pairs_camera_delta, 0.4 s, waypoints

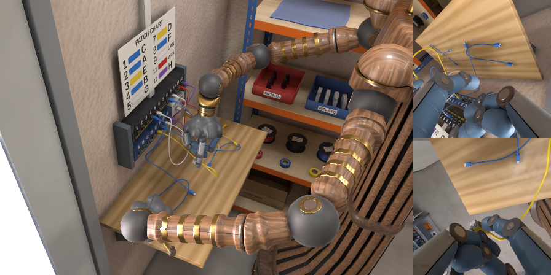R -29 81 1362, -15 90 42, 99 13 7, 0, tips 0 20 147, 11 1 180, 0 -24 108, -17 -1 183. L -152 245 1207, 6 10 99, -14 99 -9, 0, tips 0 -21 147, 20 0 179, 0 25 105, -20 0 179. Base. Camera 1254, 5 -75 -66

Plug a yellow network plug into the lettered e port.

R: position x=+4 y=+71 z=+48 rotation rx=+3.7 ry=-1.3 rz=-5.7 thumb thumb_x=+0 thumb_y=+6 thumb_z=-7 index index_x=-13 index_y=+0 index_z=-7 middle middle_x=+0 middle_y=-2 middle_z=+6 ring ring_x=+13 ring_y=+1 ring_z=-6 | L: position x=+0 y=+0 z=+0 thumb thumb_x=+0 thumb_y=-5 thumb_z=-8 index index_x=+0 index_y=+0 index_z=+0 middle middle_x=+0 middle_y=+1 middle_z=+6 ring ring_x=+0 ring_y=+0 ring_z=+0 | base forward=+0 left=+0 turn_left=+0.0
